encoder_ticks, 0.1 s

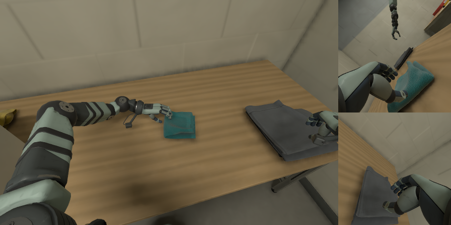R joints 159 33 -3 117 7 13 -31, 545 -322 219, 25 -1 -97, 97 1 25, 33, tips 12 16 104, 17 62 105, 3 62 105, -11 63 102. L joints 87 42 39 63 -46 -45 -80, 569 181 58, 17 -57 -81, -22 78 -59, 42, tips 13 -12 104, 18 -67 105, 3 -67 105, -10 -68 102. Torso joints 708. Base. Head 17 49. Camera 129 23 638, 63 20 -75, 30 -96 0
3859,2421,2013,3383,2124,2194,1690,33,12,16,104,17,62,105,3,62,105,-11,63,102,3033,2522,2491,2759,1525,1539,1140,42,13,-12,104,18,-67,105,3,-67,105,-10,-68,102,708,0,0,2048,2244,2601

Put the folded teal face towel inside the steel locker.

3859,2421,2013,3383,2124,2194,1690,33,12,16,104,17,62,105,3,63,105,-11,63,102,3030,2520,2493,2756,1524,1538,1140,42,13,-12,104,18,-67,105,3,-66,105,-10,-67,102,708,0,0,2048,2243,2601
